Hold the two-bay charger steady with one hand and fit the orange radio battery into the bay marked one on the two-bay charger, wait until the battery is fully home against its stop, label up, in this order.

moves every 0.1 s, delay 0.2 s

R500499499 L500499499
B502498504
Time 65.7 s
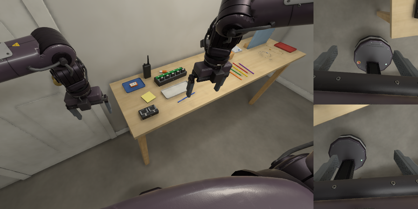C551 R541589335500600500596500527110e592497281 L433609322500600500596500527110e388529265

B507493514
B513487528
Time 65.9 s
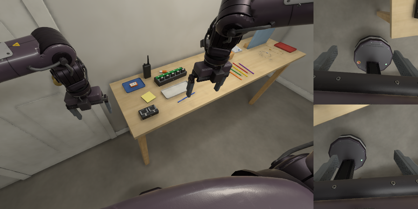C551 R541589335500600500596500527110e592497281 L433609322500600500596500527110e389529265

R500501501 L500501501 B519481541
B525476551
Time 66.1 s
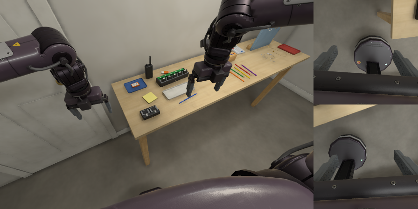C551 R541589335500600500596500527110e592497281 L433609323500600500596500527110e389529267

B530473560
B533470567
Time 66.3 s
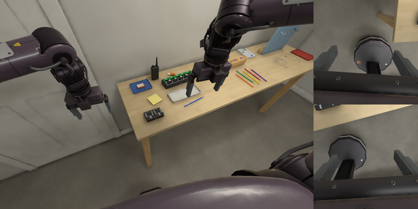C551 R541589335500600500596500527110e592497279 L433609323500600500596500527110e389530267

B535468572
B535468572
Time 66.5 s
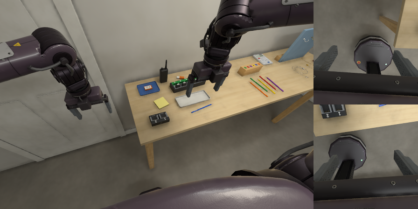C551 R541589335500600499596500527110e592497278 L433609322500600500596500527110e388529266

B535469570
B533471566
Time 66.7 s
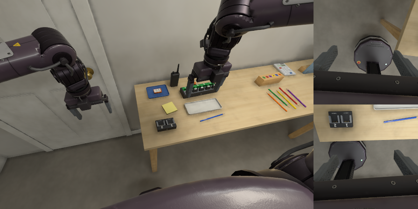C551 R541589335500600499596500527110e592497277 L433609322500600500596500527110e388529266

B529474559
B523478550
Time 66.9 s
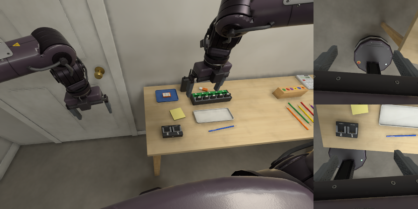C551 R541589335500600499596500527110e592497277 L433609322500600500596500527110e388529265

B518483539
B512488526
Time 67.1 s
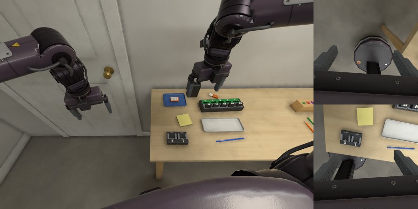C551 R541589334500600499596500527110e592497277 L433609322500600500596500527110e388529264

B506494512
hold
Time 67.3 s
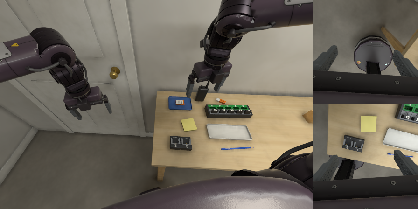C551 R541589334500600499596500527110e592497279 L433609321500600500596500527110e388529264

hold
hold
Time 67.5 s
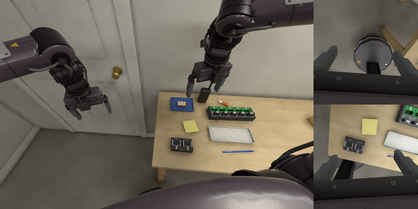C551 R541589334500600499596500527110e592497280 L433609321500600500596500527110e388529263

hold
hold
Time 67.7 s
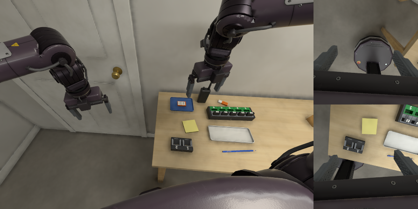C551 R541589334500600500596500527110e592497281 L433609322500600500596500527110e388529265

hold
R501499499
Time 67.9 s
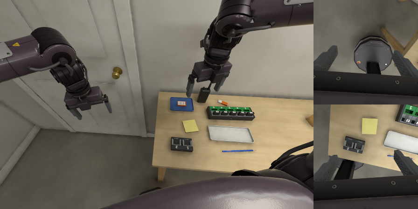C551 R541589335500600499596500527110e592497282 L433609322500600500596500527110e389529265

R504497500501501501500
R508496503501502502500
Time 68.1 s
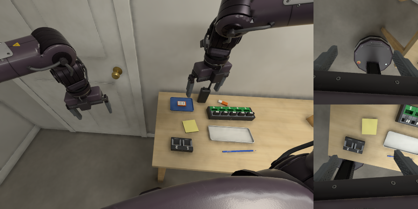C551 R541589335500600499596500527110e592497281 L433609322500600500596500527110e389529264

R512496505501503502500
R516496507502503503500e509503493
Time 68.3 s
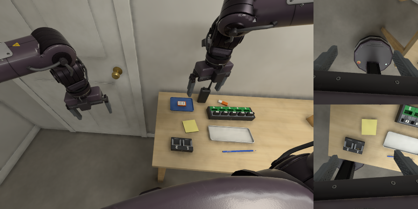C551 R542589335499600500596501526110e593498281 L433609322500600500596500527110e389529265

R520496508503504504500e512505490
R523496508502505505500e514508490
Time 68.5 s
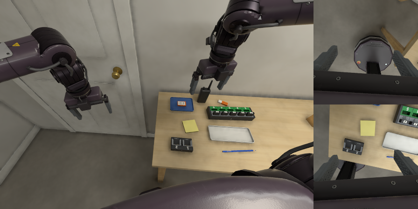C551 R545588337497600501597503524110e595498280 L433609322500600500596500527110e389529265

R525497508502505506500e516510489
R527499508503505507500e517512488
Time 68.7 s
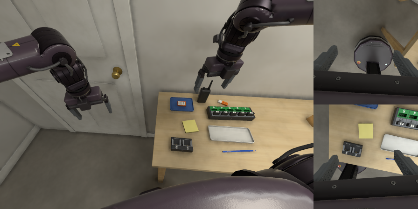C551 R550587339493600503598506521110e598500277 L433609322500600500596500527110e389529265

R529501508503505507500
R529504506502505508500
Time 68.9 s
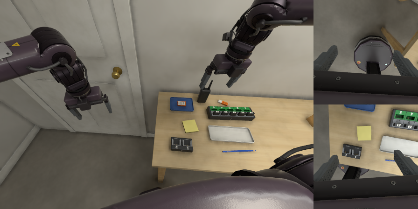C551 R556587341488599505598511517110e602502274 L433609322500600500596500527110e388529265

R528509505502505509500
R526513503502504509500
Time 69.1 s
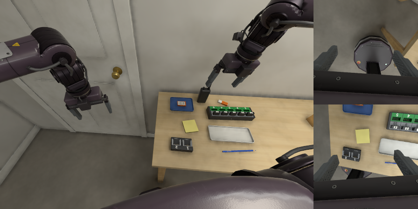C551 R562587343482598508598517514110e607506271 L433609322500600500596500527110e388529265

R522518502502502510500
R517523501502501511500
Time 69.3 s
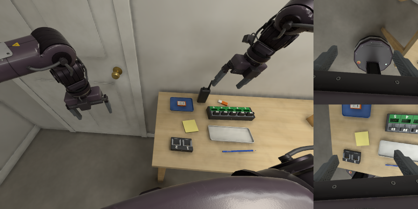C551 R569590345475596510596524511110e612512268 L433609322500600500596500527110e388529265

R511528500501500510500e513533498
R503532500501498510500e511537502
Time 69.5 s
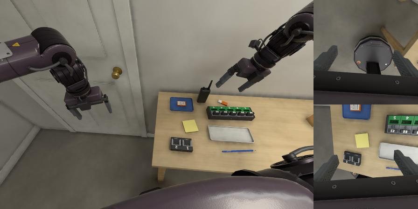C551 R573595346467594511594532510110e616519265 L433609322500600500596500527110e388529265

R494535500501496511500e508540506
R486537499501494511500e504541510
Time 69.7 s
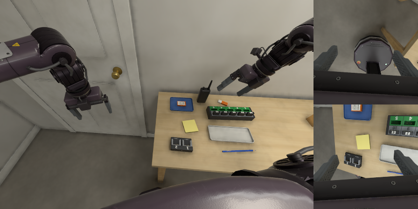C551 R575602346459591511591540511110e619526264 L433609322500600500596500527110e388529265

R478538499500492509500e502542516
R469537500501490508500
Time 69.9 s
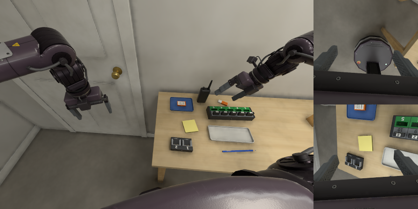C551 R573610347451586510587548514110e621534265 L433609322500600500596500527110e388529265

R463536500502487507500e492540523
R459533500502485506500e487534528
